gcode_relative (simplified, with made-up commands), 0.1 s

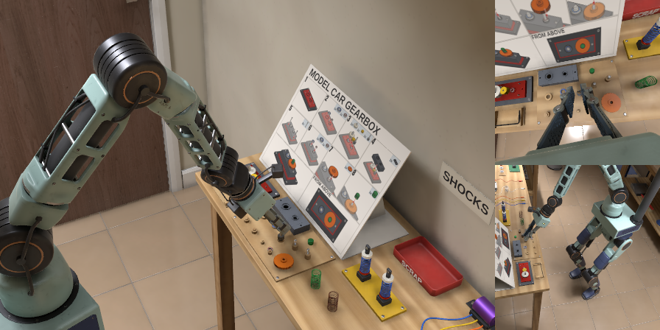R 572 -79 58, 53 -7 -84, -14 -99 0, 18. Base. Camera -190 -873 1104, 50 60 -62, 76 -65 -1

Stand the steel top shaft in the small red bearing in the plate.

G91 G1 X0.2 Y0.0 Z-3.7
